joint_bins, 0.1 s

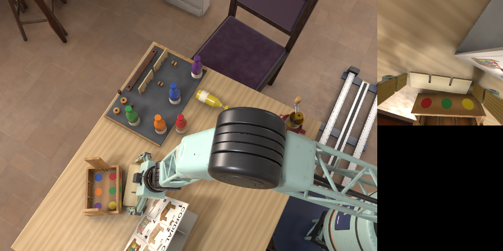R joints -19 58 107 -11 -12 6, 872 303 10, 42 19 -89, -41 91 0, 176. Torso joints 176. Base. Camera 585 357 1276, 17 -28 -94, -86 -51 0

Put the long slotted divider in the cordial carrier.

128 128 128 128 128 128 229 128 128 128 128
